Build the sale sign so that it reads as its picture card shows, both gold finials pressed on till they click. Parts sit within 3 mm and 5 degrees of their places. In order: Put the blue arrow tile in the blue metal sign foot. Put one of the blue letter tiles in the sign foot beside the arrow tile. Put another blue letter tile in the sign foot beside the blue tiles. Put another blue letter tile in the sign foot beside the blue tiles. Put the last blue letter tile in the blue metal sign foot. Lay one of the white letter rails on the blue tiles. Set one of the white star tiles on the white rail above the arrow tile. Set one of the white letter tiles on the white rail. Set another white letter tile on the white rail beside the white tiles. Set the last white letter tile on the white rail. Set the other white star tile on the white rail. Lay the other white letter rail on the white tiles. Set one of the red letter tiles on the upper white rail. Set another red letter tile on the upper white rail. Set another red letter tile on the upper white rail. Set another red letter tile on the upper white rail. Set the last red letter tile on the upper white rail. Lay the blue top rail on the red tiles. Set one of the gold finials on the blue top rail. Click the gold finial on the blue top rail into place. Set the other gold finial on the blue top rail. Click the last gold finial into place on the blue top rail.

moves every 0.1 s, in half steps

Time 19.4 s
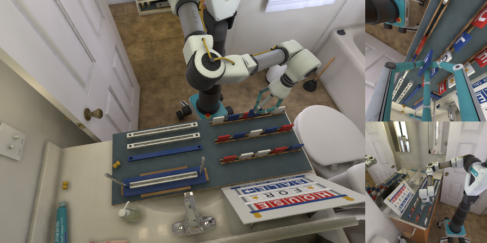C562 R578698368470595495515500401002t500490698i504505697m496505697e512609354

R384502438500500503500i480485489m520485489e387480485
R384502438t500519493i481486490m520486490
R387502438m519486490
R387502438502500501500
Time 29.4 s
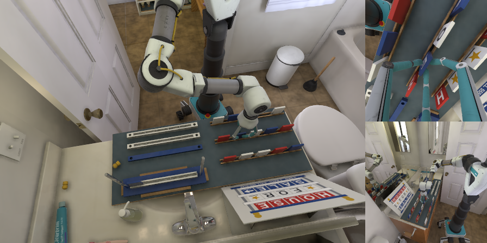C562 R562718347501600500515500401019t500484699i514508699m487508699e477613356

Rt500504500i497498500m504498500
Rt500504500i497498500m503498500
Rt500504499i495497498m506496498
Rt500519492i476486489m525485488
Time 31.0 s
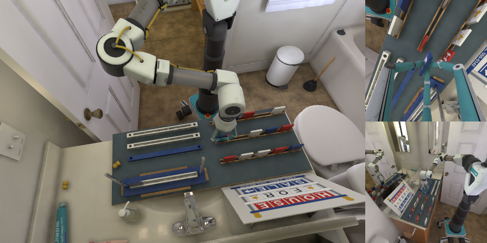C562 R532699335501600501515500401002t500490697i504505697m497505697e451598362

R381506454t500523491i475483486
R381506454e432480542
R381504454
R383504450m525482486
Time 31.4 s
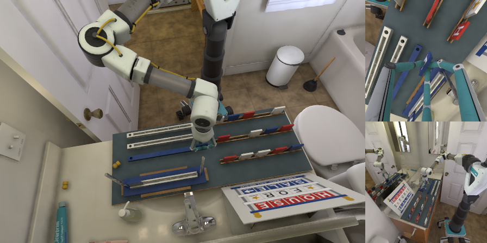C562 R511700326501600501515501401002t500490697i504505697m497505697e438595369

R384504448502500501500i476483487
R385506444t500522491m525483486
R387508441
R390510438i476484487m524483486
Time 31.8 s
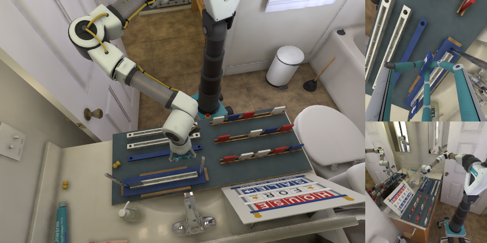C562 R490702316500600502515502401002t500490697i504505697m497505697e431594375

R393510435e491494508
R394510433i476483487m525483486e499498502
R394510430t500523491m525482486e508500491
R394512430
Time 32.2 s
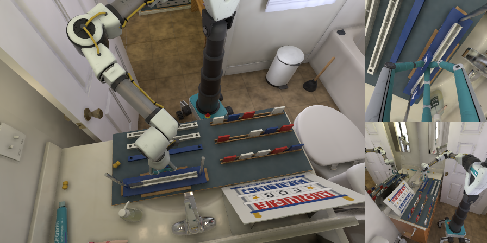C562 R471705303500600502515502401002t500490698i504505697m497505697e430593376

R398510434
R415506446t500522491m525483486
R436504461m524483486
R463500479i476484487
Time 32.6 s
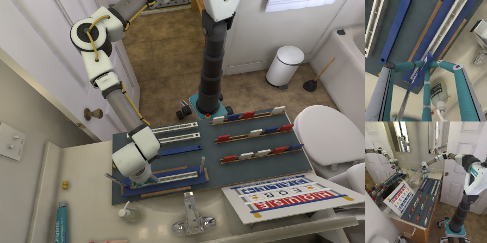C562 R456706293500600502515502401002t500490697i504505697m497505697e433594374

hold
Ri476483487m525483486
Rt500523491
hold
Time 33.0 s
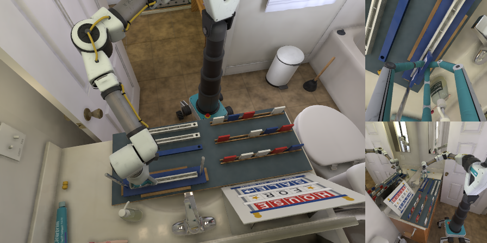C562 R455706293500600501515501401002t500490698i504505697m497505697e433595373

hold
Rt500522491
Ri476484487m524483486
hold
R502496504
Ri476483487m525483486
Rt500523491
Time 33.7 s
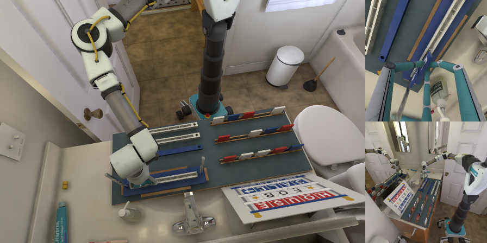C562 R455706293500600501515501401002t500490697i504505697m497505697e433595374

hold
hold
R500498506501502498500t500522491
R500502506501504498500i476484487m524483486
R500508506
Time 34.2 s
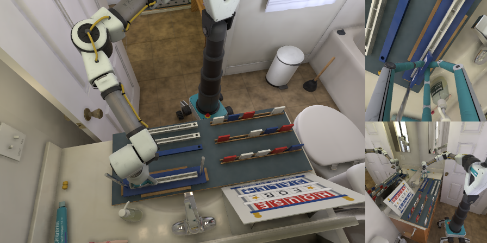C562 R455707293501600502514502401002t500490697i504505697m497505697e433595373

R500514506
R502520504i476483487m525483486
R502522504t500523491
hold
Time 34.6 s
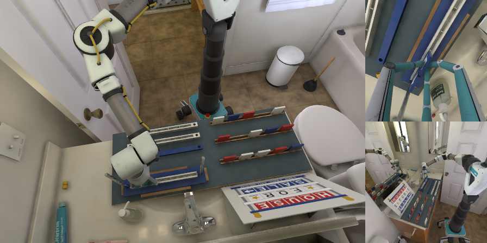C562 R456711293501600502513502401002t500490698i504505697m497505697e434596373

hold
R500498506t500522491
Rm524483486
Ri476484487
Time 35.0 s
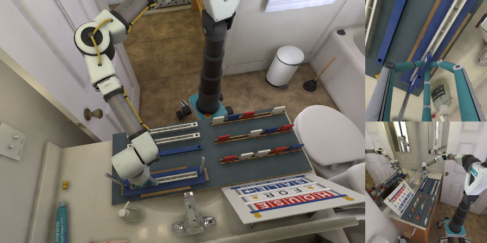C562 R455711293501600502513502401002t500490697i504505697m497505697e434597373

Rt500517494i482487491m519487490
Rt500506498i494496497m507495497
Rt500499500i501500500m499500500
Rt500499500i501501500m499501500
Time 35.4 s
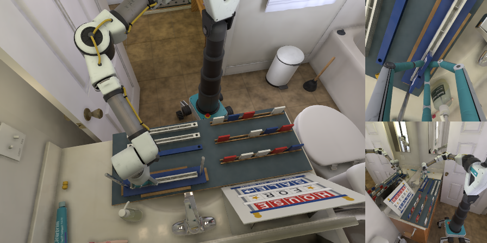C562 R455711293501600502513502401006t500488698i506506697m495506697e434597373

Rt500499500i501500500m499501500
Rt500498500i501501500m498501500
Rt500494500i506503500m493503500
Rt500492501i510504502m491503501
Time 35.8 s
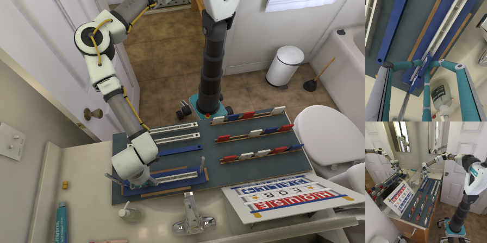C562 R455711293501600502513502401015t500483698i510508697m491509697e434597373

Rt500495501i509503502m491502502
hold
R502494501i502500501m497500501
R502476501
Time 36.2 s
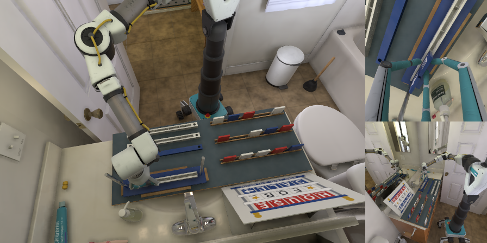C562 R455711293501600502513502401026t500480699i517510699m484510699e434597373

R504456501
R516434509m499501500
R533426523
R562444545e479476519
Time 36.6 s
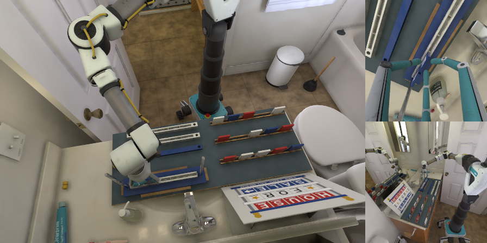C562 R459701295501600502513502401027t500480699i517510700m483510699e431593375

R587466561e485482511
R606486572
R610494575500500500500
R611496576
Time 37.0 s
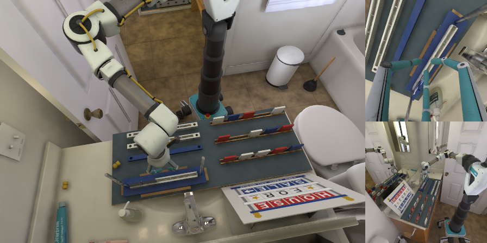C562 R477698307500600501513501401027t500480699i517510700m482510699e429591377

R611498576
R615500572500498500500
R616504565
R619510554e539510467
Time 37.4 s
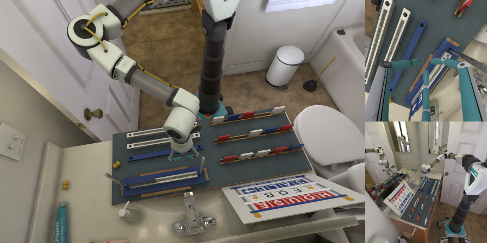C562 R497699318500600501514501401027t500480699i517510700m482510699e431593375

R624514543
R626518534
R627518530
R627518532498500499500
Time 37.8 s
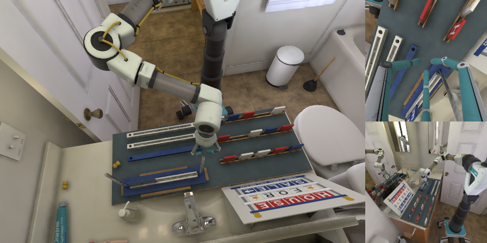C562 R519702324500600501514501401027t500480699i517510700m482510699e442596367

R626514537e579524457
R624512543e582522459
R623508544e584522464
R623506547e585524468
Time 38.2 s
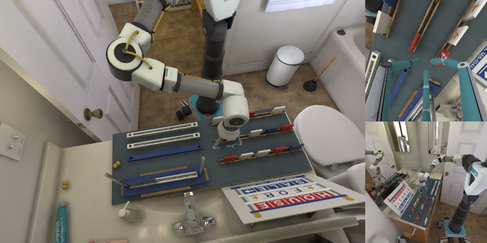C562 R541705331500600501514501401027t500480699i517510700m482510699e457601359

R624506548e590526472
R624506548498498499500e596524474
R624506548
R622508549
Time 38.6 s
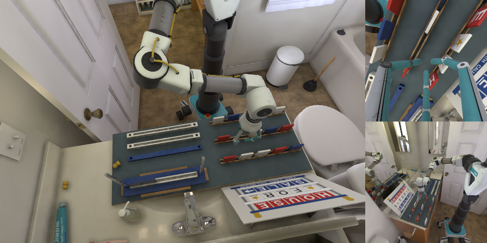C562 R563707339500600500515500401027t500480699i517510700m482510699e475605354

R622508549
R623508550e607522494
R624506548e612518498
R622506549e612516504
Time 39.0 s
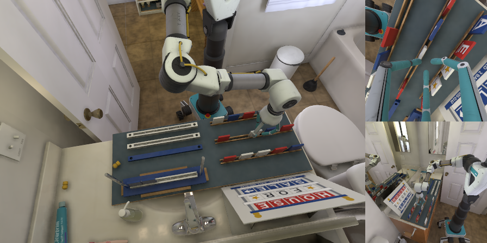C562 R585708347500600501515501401027t500480699i517510700m482510699e494609353

R616506546
R598504539
R575502530
R544502519
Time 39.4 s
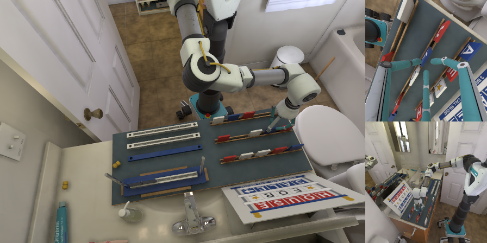C562 R601709353500600501515501401027t500480699i517510700m482510699e511612355

hold
hold
hold
hold
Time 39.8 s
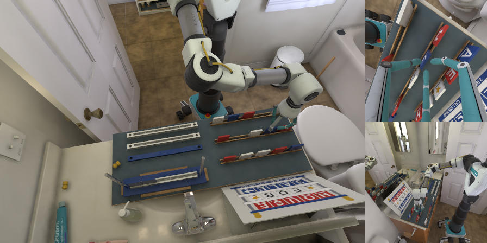C562 R602710354500600500515500401027t500480699i517510700m482510699e513613355

R500498503499500502500
R500506503
R502524501
R502538501
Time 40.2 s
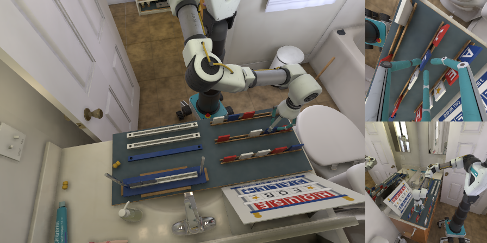C562 R602712354500600500515500401027t500480699i517510700m482510699e514614356

R502546501
R499536502
R499522502
R500506503
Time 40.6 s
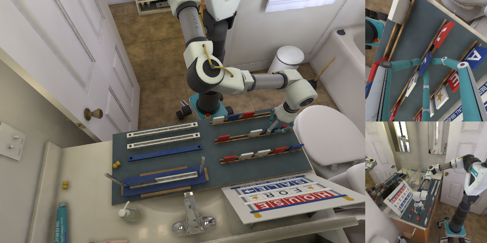C562 R602718354500600500515500401027t500480699i517510700m482510699e515617357

hold
Rt500504501i496497500m504497500
Rt500509501
Rt500504500i496497500m504497500
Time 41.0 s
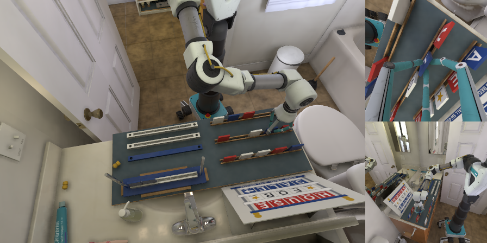C562 R602718354500600500515500401017t500486700i514508700m486508699e515618357

Rt500504500i495497500m504498500
Rt500502499i498499499m501499499
Rt500512496i488493495m512494495
Rt500522491i476486488m524486488
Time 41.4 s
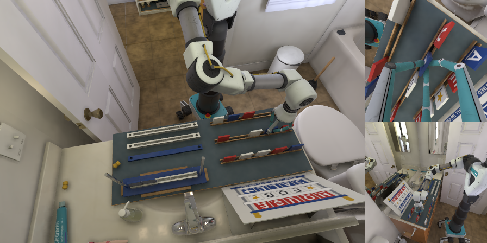C562 R602718354500600500515500401007t500489699i507506698m493506697e515618357

Rt500529487i467480482m533480483
R502484501t500529487i474480484m525481486
R502462501t500527489i477481486m522482488e498476490
R499430502t500525490i479481487m519482489e489458482
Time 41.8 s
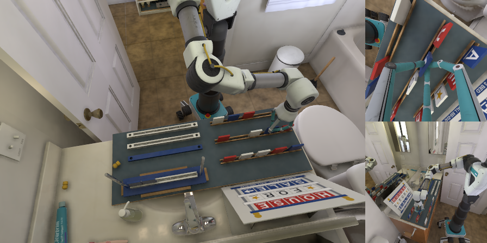C562 R602715354500600500515500401002t500491698i504506697m496506696e515616357

R493402499t500524490i480481488m518482490e480446477
R470398492t500523491i482482489m516483491e457446476
R434418478t500522491i483482490m515483491e427454477
R402452467i484482490m514483491e402466482
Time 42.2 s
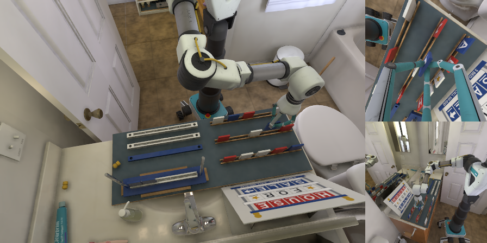C562 R595699351500600500515500401002t500490698i504505697m496505696e508607353

R385480460t500522492i485482491m513483492
R379496457i486482491
R378502459
R378504459t500521491i488483492m511484493
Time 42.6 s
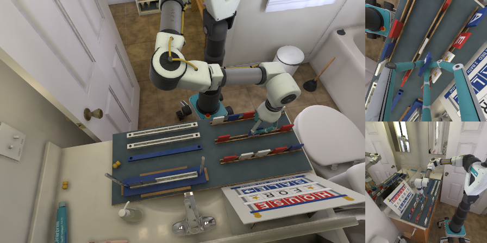C562 R574698343500600500515500401002t500489699i504505697m496505696e487604352

R378504459t500520492i490484493m509485494e393482514
R379504457i491484494m507486495
R377504456500498503500
R379504457
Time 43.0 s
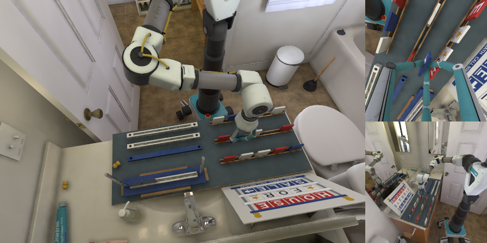C562 R552700335500600500516500401003t500489699i505504697m495504697e468601355

R378504459502500501500
R378502459i493484494m506486496e408482537
R376502460t500519492m505486496e415478538
R375502462t500519493i494484495e417478542
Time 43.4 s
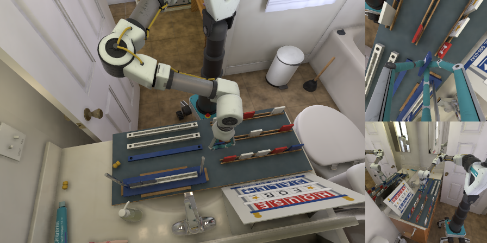C562 R530701327500600501515501401003t500489699i505504697m495504697e452598361

R374504469i495485495m504487496e424482543
R373504473t500519493i485490492m515490493
R372504475
R375504467
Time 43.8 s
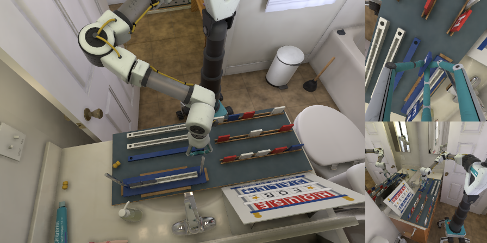C562 R507702321500600501515501401003t500490699i504505697m496505697e438595369

R380506456t500517494i486489493m513489493
R387508441t500516494i487489493m512490494
R396510427i488490493m511490494
R404512418t500515495i489490494e505498494
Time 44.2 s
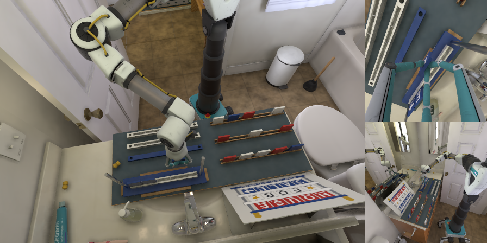C562 R487704310500600501515501401003t500490699i504505697m496505697e432594374

R407512415
R417510421i488490494
R433506437
R454502461
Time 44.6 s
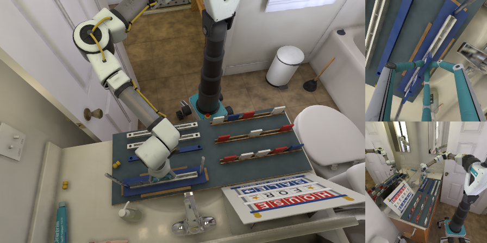C562 R472706297500600501515501401003t500489699i504505697m496505697e435595372

R477500483i489490495m510491495
hold
Rt500514495i490490494m509491495
R503496503i490492495m509492496
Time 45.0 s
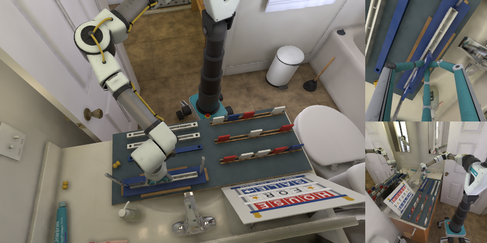C562 R471707295500600501515501401003t500489699i504505697m496505697e435595372

Rt500513495i491492495m508493496
R502498501504500501500
R502500501507500501500
R503502503510500501500t500514495i489491494m510491495
